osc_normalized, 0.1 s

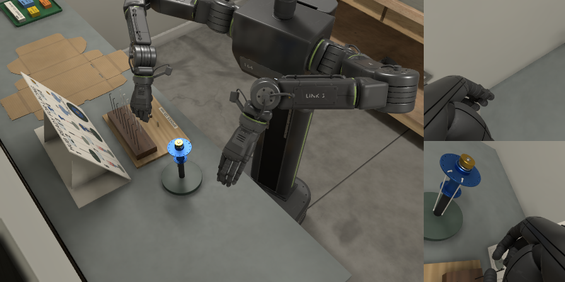R 435 -249 175, -5 -2 -100, 87 49 -6, 6, tips 14 26 91, 15 53 92, 6 37 62, -9 34 55, -18 33 50. L 546 159 347, 0 0 -100, -100 0 0, 81, tips 13 10 103, 18 -89 104, 3 -90 105, -11 -90 102, -24 -88 86. Base. Camera 1070 479 1155, -52 -38 -76, -60 80 0

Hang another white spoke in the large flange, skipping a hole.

[-0.013, -0.082, -0.018, 0.015, -0.002, 0.150, 0.85, 0.000, 0.000, 0.000, 0.000, 0.000, 0.000, 0.000, 0.000, 0.000, 0.000, 0.000, 0.000, 0.000, 0.000, 0.000, 0.001, -0.002, 0.000, 0.000, 0.000, 0.000, -1.00, 0.000, 0.000, 0.000, 0.000, 0.000, 0.000, 0.000, 0.000, 0.000, 0.000, 0.000, 0.000, 0.000, 0.000, 0.000, 0.000, 0.000, 0.000]
